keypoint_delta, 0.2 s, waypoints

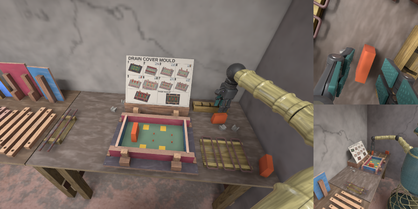R 398 582 644, -1 100 0, -10 0 100, 48. Base. Camera 1492, 2 67 75, 100 -3 0

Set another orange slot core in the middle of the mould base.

R528528507498500502502500502 B501500500
